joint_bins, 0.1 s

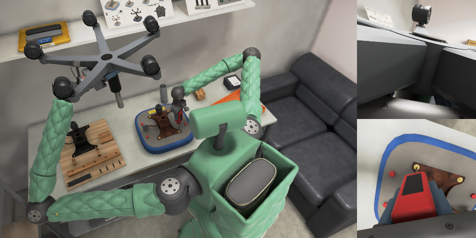R joints 110 57 -120 130 -91 72 -119, 587 -238 1009, 0 0 -100, -18 98 0, 42. L joints 82 55 -33 120 144 -44 -20, 534 151 1637, -4 -100 7, -100 4 0, 49. Torso joints 730. Base. Camera -294 517 2251, 51 -44 -74, -67 -74 -3

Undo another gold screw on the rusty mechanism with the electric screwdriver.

127 128 128 128 127 128 128 74 128 128 128 128 128 128 128 92 128 128 128 128
